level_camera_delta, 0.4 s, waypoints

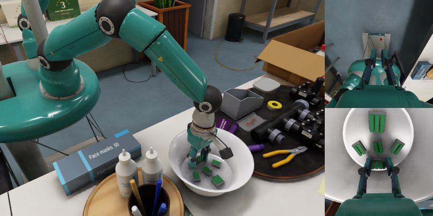R 113 555 456, 0 100 0, -82 0 -58, 37. L -137 284 1041, 0 100 0, 57 0 -82, 13. Camera 1295, 0 61 79, 100 0 0

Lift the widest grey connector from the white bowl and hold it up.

R497453502500500500490 L511495477491501494500
